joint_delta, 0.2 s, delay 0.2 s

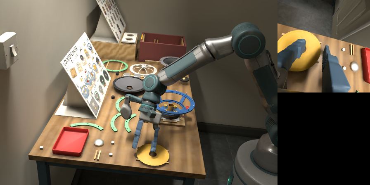R joints -17 29 104 52 51 54, 526 314 39, -6 63 -78, 96 26 14, 53. Torso joints 15. Base. Camera 185 1121 762, 35 -80 -49, -90 -44 8

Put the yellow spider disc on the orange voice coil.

R500513508515486477500 B500500500
